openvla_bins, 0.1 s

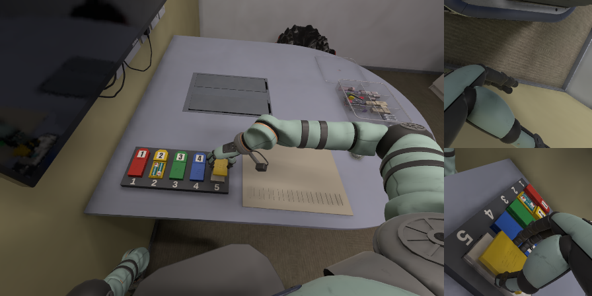R -5 59 585, -12 57 81, -99 -11 -7, 40, tips 12 13 104, 17 65 105, 3 65 105. L -342 598 608, -35 78 -52, -16 -59 -79, 81, tips 13 10 103, 18 -89 104, 3 -90 105. Base. Head -17 46. Camera 1326, 5 -58 -81

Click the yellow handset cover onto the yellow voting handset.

112 128 127 128 128 128 79 128 128 128 128 128 128 128 128 128 128 128 128 128 128 128 255 128 128 128 128 128 128 128 128 128 128 128 128 128 128
